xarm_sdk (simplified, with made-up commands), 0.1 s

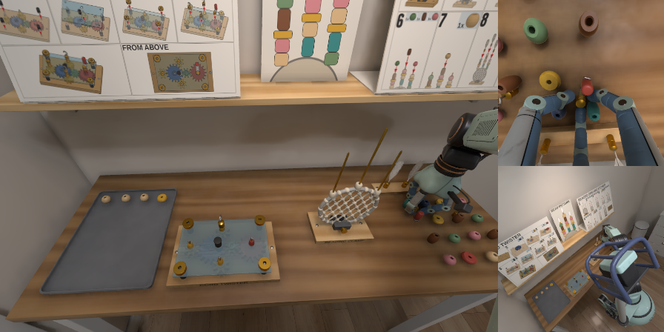R 460 -293 16, 0 -1 -100, 59 81 0, 23, tips 0 -20 146, 17 10 147, -17 9 147. Base. Head -3 42. Camera 105 206 518, 74 -4 -67, -5 -100 0
arm.set_servo_cartesian([459.8, -293.4, 16.3, -179.7, 0.2, 144.1])
arm.set_gripper_position(136)
arm.move_thumb(0.0, -19.5, 146.3)
arm.move_index(16.8, 9.7, 147.1)
arm.move_middle(-16.8, 9.4, 146.7)
base.move(0.0, 0.0, 0.0)
head.move(-2.9, 42.0)

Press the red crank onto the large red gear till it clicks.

arm.set_servo_cartesian([459.5, -293.5, 16.5, -179.7, 0.2, 144.1])
arm.set_gripper_position(87)
arm.move_thumb(0.0, -15.5, 147.3)
arm.move_index(11.8, 6.7, 147.1)
arm.move_middle(-11.8, 7.4, 146.8)
base.move(-0.2, -0.1, 0.0)
